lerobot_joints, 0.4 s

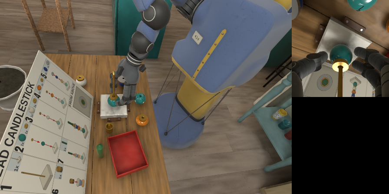R joints 127 17 -115 127 -65 2 106, 646 12 80, 34 0 -94, 0 100 0, 51, tips 0 -37 177, 15 37 178, -15 36 178. Torso joints 465. Camera 862 399 663, -44 -44 -79, -82 54 16
{"j1.pos": 127.4, "j2.pos": 17.3, "j3.pos": -114.9, "j4.pos": 126.6, "j5.pos": -64.8, "j6.pos": 1.9, "j7.pos": 106.0, "grip.pos": 34, "thumb_x.pos": 0.0, "thumb_y.pos": -37.3, "thumb_z.pos": 176.8, "index_x.pos": 15.2, "index_y.pos": 37.2, "index_z.pos": 178.1, "middle_x.pos": -15.2, "middle_y.pos": 36.1, "middle_z.pos": 177.7, "t1.pos": 464.7}

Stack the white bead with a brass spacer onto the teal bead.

{"j1.pos": 131.9, "j2.pos": 21.2, "j3.pos": -112.9, "j4.pos": 132.2, "j5.pos": -65.8, "j6.pos": 5.6, "j7.pos": 107.9, "grip.pos": 34, "thumb_x.pos": 0.0, "thumb_y.pos": -37.8, "thumb_z.pos": 176.2, "index_x.pos": 15.2, "index_y.pos": 36.5, "index_z.pos": 178.1, "middle_x.pos": -15.2, "middle_y.pos": 36.3, "middle_z.pos": 178.3, "t1.pos": 464.7}
